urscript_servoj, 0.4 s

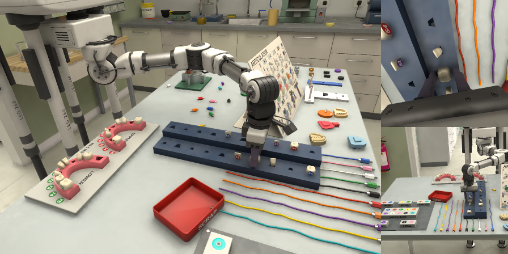R joints -25 95 92 75 -95 -90 132, 841 -123 41, -1 2 -100, -2 -100 -2, 40. Torso joints 617. Base. Camera 904 -759 531, -34 79 -52, 93 37 -5
servoj([-0.4433, 1.6524, 1.6044, 1.3004, -1.6521, -1.5753, 2.3068])
rq_move(163)
set_torso([0.617])
set_base([0.000, 0.000, 0.0000])

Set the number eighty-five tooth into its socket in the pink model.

servoj([-0.4430, 1.6599, 1.6042, 1.2993, -1.6594, -1.5776, 2.3076])
rq_move(255)
